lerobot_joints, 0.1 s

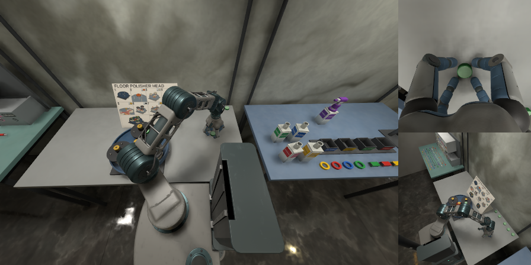R joints 51 81 50 77 0 52 -59, -155 -478 21, 0 0 -100, 29 -96 0, 50, tips 0 -35 157, 34 0 158, 0 34 157, -34 0 157. Torso joints 579. Base. Head -90 52. Camera -60 87 744, 0 -62 -79, -100 0 0
{"j1.pos": 51.4, "j2.pos": 81.0, "j3.pos": 50.4, "j4.pos": 77.3, "j5.pos": 0.1, "j6.pos": 52.5, "j7.pos": -59.5, "grip.pos": 31, "thumb_x.pos": 0.0, "thumb_y.pos": -34.7, "thumb_z.pos": 157.5, "index_x.pos": 34.2, "index_y.pos": 0.0, "index_z.pos": 157.7, "middle_x.pos": 0.0, "middle_y.pos": 34.2, "middle_z.pos": 157.5, "ring_x.pos": -34.1, "ring_y.pos": 0.0, "ring_z.pos": 157.4, "t1.pos": 578.8, "forward.pos": 0.0, "left.pos": 0.0, "turn_left.pos": 0.0, "pan.pos": -89.9, "tilt.pos": 51.9}

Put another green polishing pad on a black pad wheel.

{"j1.pos": 51.3, "j2.pos": 81.1, "j3.pos": 50.8, "j4.pos": 77.4, "j5.pos": 0.1, "j6.pos": 51.9, "j7.pos": -59.4, "grip.pos": 31, "thumb_x.pos": 0.0, "thumb_y.pos": -34.7, "thumb_z.pos": 157.5, "index_x.pos": 34.3, "index_y.pos": 0.0, "index_z.pos": 157.3, "middle_x.pos": 0.0, "middle_y.pos": 34.7, "middle_z.pos": 157.0, "ring_x.pos": -34.2, "ring_y.pos": 0.0, "ring_z.pos": 157.2, "t1.pos": 578.8, "forward.pos": 0.0, "left.pos": 0.0, "turn_left.pos": 0.0, "pan.pos": -89.8, "tilt.pos": 51.9}
